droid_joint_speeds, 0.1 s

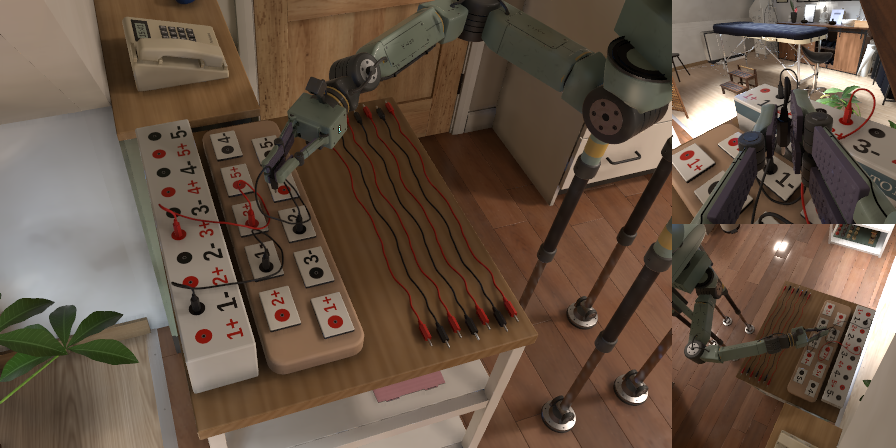R joints 71 93 -86 105 -49 13 -36, 874 6 190, 74 66 -13, 67 -75 -2, 11. Torso joints 621. Base. Camera 1041 749 920, -23 -62 -75, -95 30 4

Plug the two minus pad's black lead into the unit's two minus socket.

[-0.59, 1.01, -0.83, 0.12, 1.40, -1.59, -0.61, 1.00, -0.015, 0.000, 0.000, 0.00]
